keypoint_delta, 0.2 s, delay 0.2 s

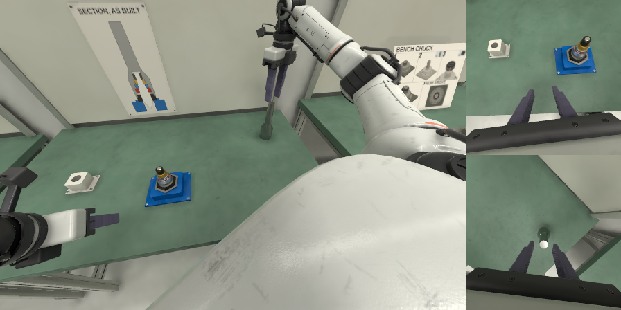R 159 291 596, 0 100 -1, 73 1 68, 49. L -330 399 144, -11 89 44, 97 0 25, 49. Base. Camera 1300, 0 73 68, 100 0 0

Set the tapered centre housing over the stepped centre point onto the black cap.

R500504500500500501500500501 B500500500
